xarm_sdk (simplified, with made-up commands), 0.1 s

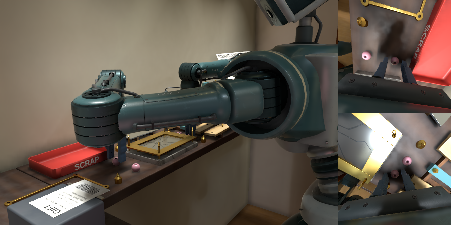R 386 -30 876, 0 0 -100, 78 -63 0, 36. L 431 270 877, 1 0 -100, 100 0 1, 36. Base. Camera -194 821 1191, 60 -76 -23, -79 -62 -2
right.set_servo_cartesian([386.4, -30.5, 876.5, 180.0, 0.1, 50.9])
right.set_gripper_position(277)
left.set_servo_cartesian([430.6, 270.4, 877.4, 179.4, 0.1, 90.2])
left.set_gripper_position(278)
base.move(0.0, 0.0, 0.0)

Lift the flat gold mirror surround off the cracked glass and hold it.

right.set_servo_cartesian([385.9, -28.5, 911.3, 180.0, 0.0, 49.1])
left.set_servo_cartesian([430.8, 283.9, 902.4, 179.6, 0.1, 90.3])
base.move(0.0, -0.1, 0.0)
